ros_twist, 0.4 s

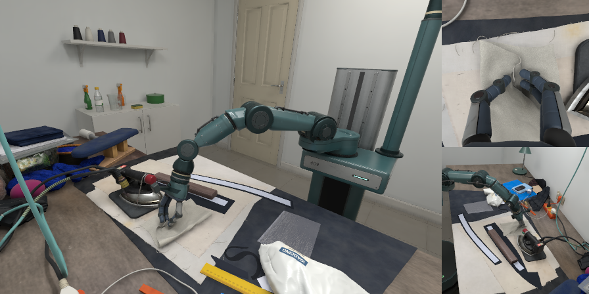R 655 -286 26, 41 2 -91, 1 -100 -2, 13, tips 0 -14 122, 10 13 124, -10 14 123. Camera 967 199 485, -70 -62 -36, -67 74 3

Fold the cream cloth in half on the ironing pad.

twist: {linear: {x: 0.000, y: 0.000, z: 0.000}, angular: {x: 0.00, y: 0.00, z: 0.00}}
gripper: {position: 0.000}
thumb: {thumb_x: 0.000, thumb_y: 0.013, thumb_z: 0.000}
index: {index_x: 0.000, index_y: -0.014, index_z: 0.000}
middle: {middle_x: 0.000, middle_y: -0.011, middle_z: 0.000}
